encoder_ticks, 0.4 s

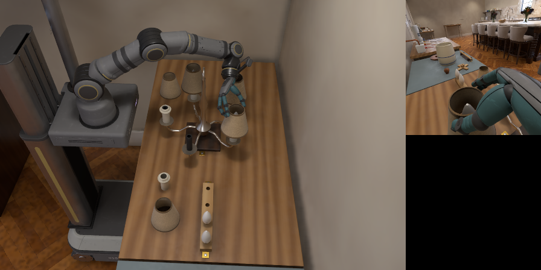R joints -9 54 16 64 117 -99 10, 571 -18 263, 49 -58 -65, -76 -65 0, 67, tips 13 3 104, 18 83 106, 4 81 105. Torso joints 590. Base. Camera 481 -927 1165, -2 65 -76, 100 4 1
1942,2659,2231,2771,3381,917,2162,67,13,3,104,18,83,106,4,81,105,590,0,0,2048

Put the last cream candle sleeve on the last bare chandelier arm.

1944,2551,2248,2788,3369,891,2058,79,13,-6,104,18,87,105,4,85,105,590,0,0,2048
